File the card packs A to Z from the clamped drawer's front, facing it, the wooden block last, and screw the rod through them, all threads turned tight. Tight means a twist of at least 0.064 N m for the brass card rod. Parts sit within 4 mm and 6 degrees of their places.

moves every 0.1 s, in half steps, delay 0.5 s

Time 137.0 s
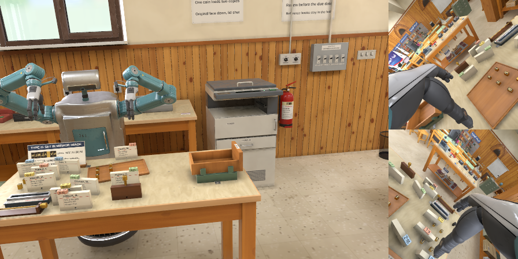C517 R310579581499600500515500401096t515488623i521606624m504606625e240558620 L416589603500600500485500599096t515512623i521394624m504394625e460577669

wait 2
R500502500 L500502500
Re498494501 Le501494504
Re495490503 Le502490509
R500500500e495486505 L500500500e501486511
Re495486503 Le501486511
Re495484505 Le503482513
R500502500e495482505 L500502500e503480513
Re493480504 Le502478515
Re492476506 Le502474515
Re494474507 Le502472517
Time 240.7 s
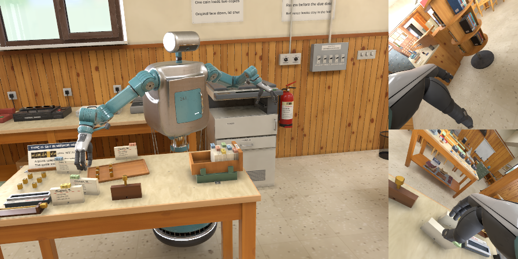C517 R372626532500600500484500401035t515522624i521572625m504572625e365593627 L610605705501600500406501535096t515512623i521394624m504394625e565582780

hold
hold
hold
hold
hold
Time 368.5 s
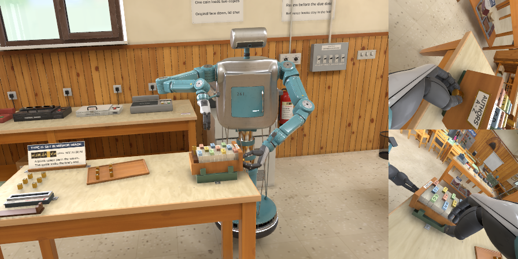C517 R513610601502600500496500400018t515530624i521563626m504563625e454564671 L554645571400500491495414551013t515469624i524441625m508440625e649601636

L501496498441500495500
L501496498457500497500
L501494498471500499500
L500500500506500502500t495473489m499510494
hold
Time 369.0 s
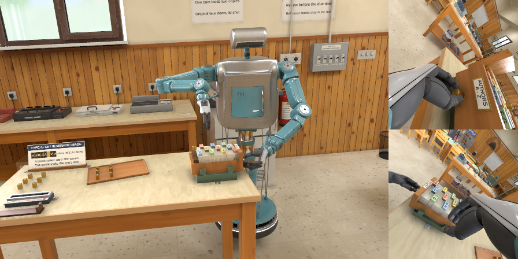C517 R513610601502600500496500400018t515530624i521563626m504563625e454564671 L554646571400500491492458590013t518469624i524440625m507441625e648609643

hold
hold
L502500501t494473489
Lt496481493i498510496m499507496
Lt499494499i499503499m500502499
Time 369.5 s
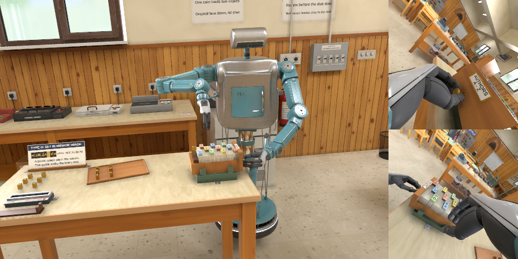C517 R513610601502600500496500400018t515530624i521563626m504563625e454564671 L554646571400501491491477597013t521468624i524440625m507442625e644610644

Lt500501500i500499500m500499500
Lt500502500i500499500
L500500500506500500500t500502500i500498500m500498500
L500500500534500503500t500502500i500498500m500497500
L500502500562500506500t499506500i500494500m500491500
L500500500581500507500t496506500m500491500
L500502500587500507500t496504500m500494500e520452458
L500502500594498506500t496500500
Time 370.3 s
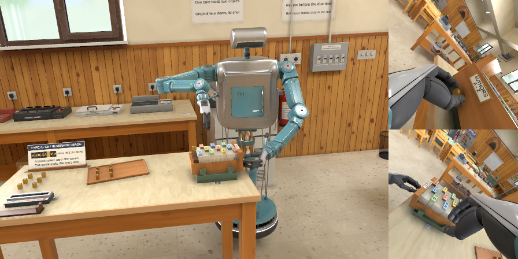C517 R513610601502600500496500400018t515530624i521563626m504563625e454564671 L554646571400501491491476597017t521471624i524438626m506441625e645610644

L499502502601500508500
L499500502603500509500
L499498504597500509500t499499500
L497498503569500506500
L497498503532502502500
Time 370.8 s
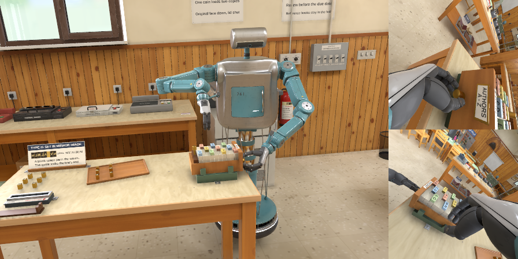C517 R513610601502600500496500400018t515530624i521563626m504563625e454564671 L555646570400501491494424564030t517477624i524432626m506431625e650604639

hold
L502500501500500500500t500499500i500501500
Lt500495500i500506500m500504500
hold
Lt500495500i500506500m500505500
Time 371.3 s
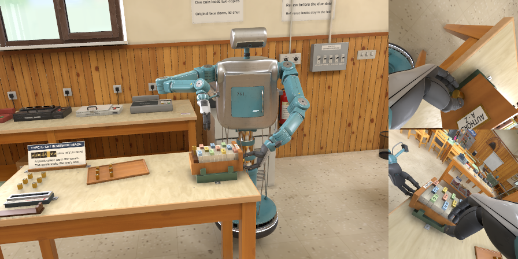C517 R513610601502600500496500400018t515530624i521563626m504563625e454564671 L554646571400501491500400492029t515475624i524432626m506431625e639596632

Lt500501500i500506500m500505500
Li500506500m500505500
Li500506499m500505500
Li499503500m500505500
Li499501500m500505500
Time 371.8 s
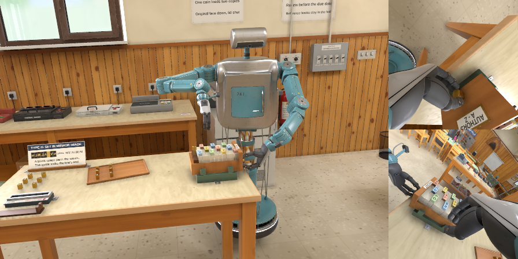C517 R513610601502600500496500400018t515530624i521563626m504563625e454564671 L554646571400501491500400492022t515473625i524437626m506435625e639596632

Lm500505500
Lm500505500
Lt501489498i499506498m500503498
Lt502478494i498512496m500507496
Lt502474492i498513495m499509494
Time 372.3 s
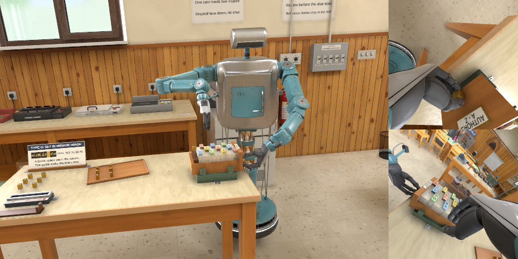C517 R513610601502600500496500400018t515530624i521563626m504563625e454564671 L554646571400501491500400492018t515475625i524442626m506442625e639596632

Lt502476492
Lt502476492i497514495m499511495
Lt502475492m500511495
Lt502475491
Lt502474491i496515494m499511494
Lt503471489i496516493m499513493
L499500498494500500500t503467487i496518492m498515492
L501500498472500497500e526506503
L501500498448500494500
L500502500438500494500m503510494
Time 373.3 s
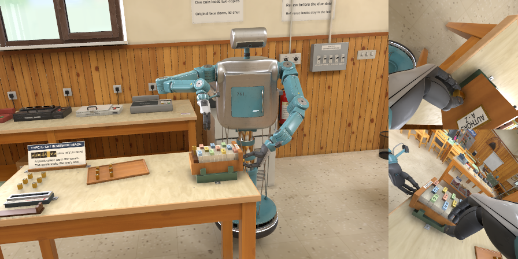C517 R513610601502600500496500400018t515530624i521563626m504563625e454564671 L554646571400501491500400492013t515472624i524443626m506444625e639596632

L500504500435500495500
L500504500433502495500t500469487i494519492
L501502496434500493500i493521491m502508495e518512511
L501500496434500493500t494470487
L503500497437500496500t491471487i490521490m501506496
L503498495451500497500m500504497
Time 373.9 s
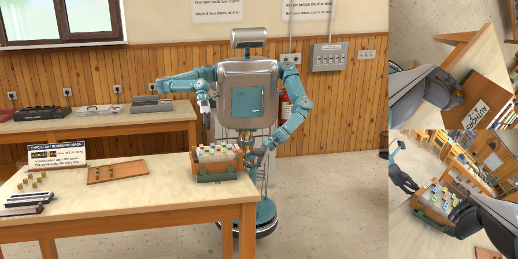C517 R513610601502600500497500400018t515530624i521563626m504563625e454564671 L554646571400501491496404527009t519470624i526443626m503449623e648599635

L500500500506500500500t486473488i490523489m500502498
hold
Lt484474489i497525490
Lt484474489i495526489
hold
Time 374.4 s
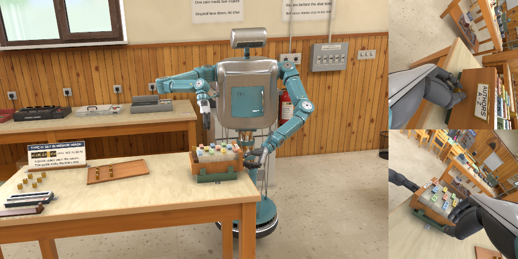C517 R513610601502600500496500400018t515530624i521563626m504563625e454564671 L554646571400501491493430571005t527467623i529442626m505452622e650604639

Lt490478492i495522491m500502499
Lt494492498i495508498m500501500
Lt500500499i497498500m500499500
Lt500501500i499498500m500498500
L501502498500500500500t499501500i499498500m500497500
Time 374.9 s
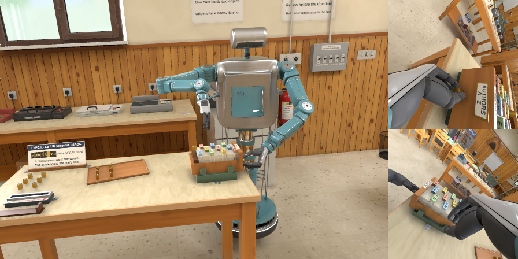C517 R513610601502600500496500400018t515530624i521563626m504563625e454564671 L554646571400501491493428569006t526466623i525439627m505452622e650604639

Lt498502500i499498500m500496500
L502500499t497504500i498495499m500491501
L513500499t492511501i499490499m500479503
L522498502t489514501i499491499m501474503
L540494504t491509501i500494499m501482502
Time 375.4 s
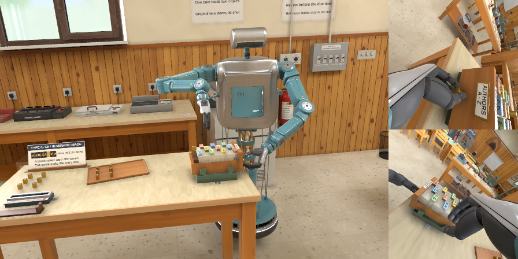C517 R513610601502600500496500400018t515530624i521563626m504563625e454564671 L554646571400501491493428569010t528469623i526437627m505452622e650604638

L556492507t495502500i500499499m501494501
L562486506t498497500m501502500
L560482508
L546482506t499498500
L532488504
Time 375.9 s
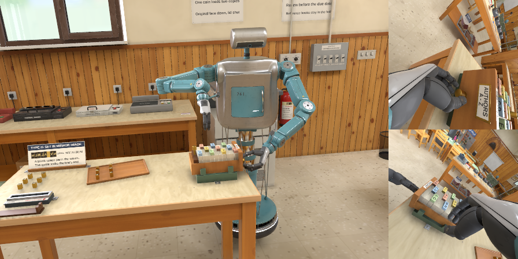C517 R513610601502600500497500400018t515530624i521563626m504563625e454564671 L557646571400501491493428569038t519481624i524428626m505429625e654603639

L514492502
L504498501
hold
hold
L500500500
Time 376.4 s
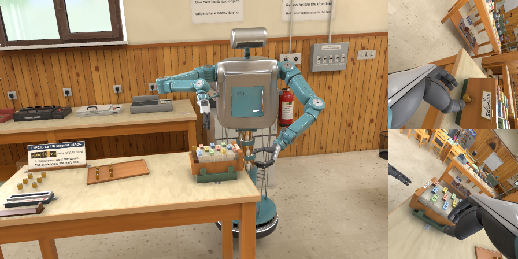C517 R513610601502600500497500400018t515530624i521563626m504563625e454564671 L571643573400501491493428569037t516479624i524428625m506428625e666600641

hold
hold
hold
hold
hold
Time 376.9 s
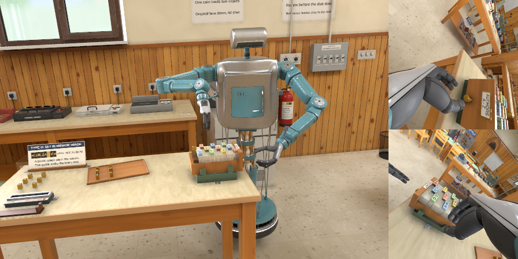C517 R513610601502600500496500400018t515530624i521563626m504563625e454564671 L573642573400501491493428569037t515479624i524428625m506428625e668599641

hold
hold
hold
hold
hold
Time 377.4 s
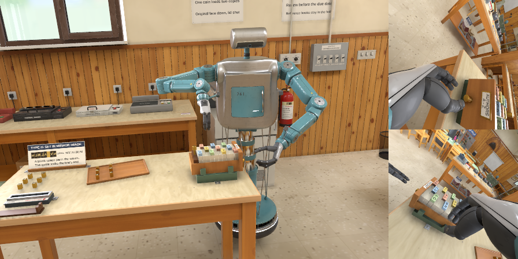C517 R513610601502600500496500400018t515530624i521563626m504563625e454564671 L573642573400501491493428569037t515479624i524428625m506428625e668599641

done
